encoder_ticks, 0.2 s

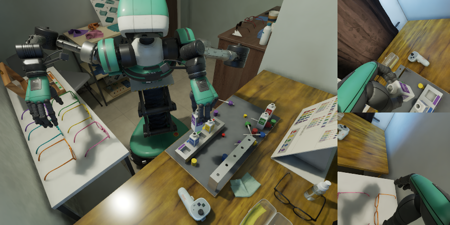R joints 56 119 -20 119 110 -63 19, 443 -399 277, 0 0 -100, 100 0 0, 96, tips 15 -12 123, 21 106 124, 4 106 125, -13 107 122, -28 104 102. L joints 112 37 -69 101 64 -99 63, 587 109 261, 0 0 -100, -99 -12 0, 29, tips 16 -22 124, 23 -66 125, 6 -66 125, -10 -41 57, -21 -41 52. Torso joints 135. Base. Camera 987 -66 706, -70 12 -70, 22 97 -5
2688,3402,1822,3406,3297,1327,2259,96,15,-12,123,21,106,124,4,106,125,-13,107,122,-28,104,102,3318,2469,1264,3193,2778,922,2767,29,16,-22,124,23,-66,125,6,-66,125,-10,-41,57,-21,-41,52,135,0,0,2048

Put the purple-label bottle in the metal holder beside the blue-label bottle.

2685,3401,1822,3408,3295,1329,2262,96,15,-12,123,21,106,124,4,106,125,-13,107,122,-28,104,102,3276,2392,1196,3189,2695,863,2990,14,17,-44,118,22,-55,122,6,-55,121,-10,-42,56,-21,-40,52,136,0,0,2048
